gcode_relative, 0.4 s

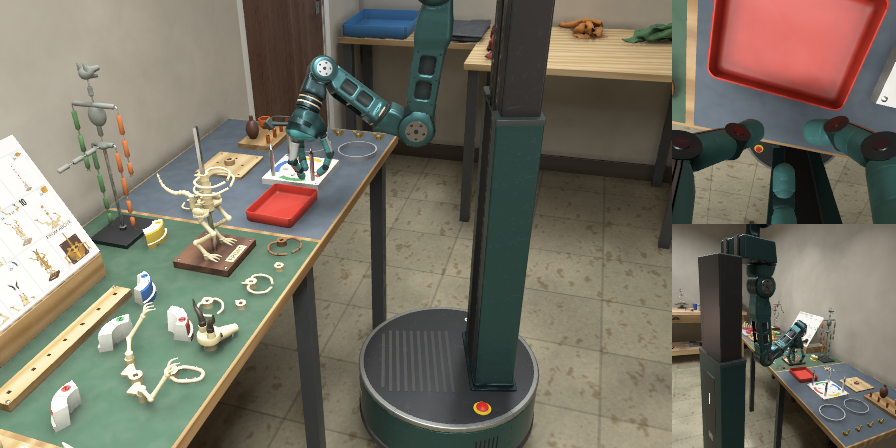R 371 41 902, 1 0 -100, -54 -84 0, 36, tips 0 -27 152, 22 13 152, -23 13 152. Base. Camera 170 1502 1592, 8 -86 -50, -100 -7 -4

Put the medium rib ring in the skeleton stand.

G91 G1 X0.0 Y0.0 Z0.0 A0.0 B0.0 C0.0 S36.0
M100 (base) 74.3 0.0 0.1
